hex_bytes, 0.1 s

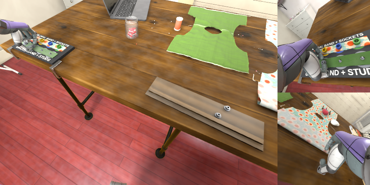R 576 275 1, 1 100 0, 54 0 84, 19, tips 17 23 106, 17 71 108, 6 43 74, -10 40 66. L -461 341 482, 0 100 4, -4 4 -100, 8, tips 17 -30 107, 18 -64 108, 7 -43 72, -10 -40 65. Base. Head 11 55. Camera 355, 0 82 57, 100 0 0

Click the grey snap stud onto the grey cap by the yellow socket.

800800800800800800CCB8008008008008008008008008008008008007F77FE7C8800800800E9D8008008008008017F480080080080080480C800800800800800
